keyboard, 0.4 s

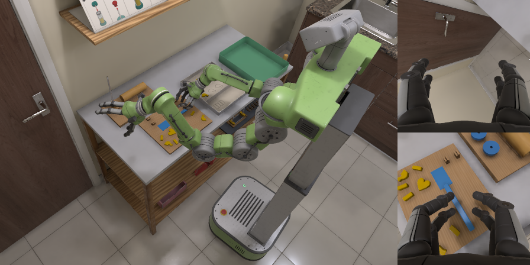R 4 1252 1097, -59 79 -15, -25 -1 97, 33, tips 18 -25 146, 18 25 147, -18 24 147, -18 -25 147. L -257 972 742, -76 65 11, 63 76 -13, 126, tips 18 74 147, 18 -74 147, -18 -74 147, -18 74 147. Base. Camera 2190, 6 81 58, 100 -8 0

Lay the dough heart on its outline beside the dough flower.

R> a29 f5 s80 q8
